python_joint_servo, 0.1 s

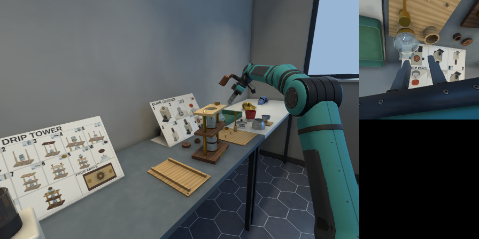R joints 61 25 62 33 87 -81, 591 -690 222, 52 18 -83, -34 94 -1, 35. Camera 263 397 443, 54 -79 -29, -83 -55 -6
arm.servo_j([1.056, 0.433, 1.088, 0.578, 1.511, -1.408])
arm.gripper.move(0.035)

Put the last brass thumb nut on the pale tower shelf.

arm.servo_j([1.088, 0.546, 0.944, 0.660, 1.686, -1.596])
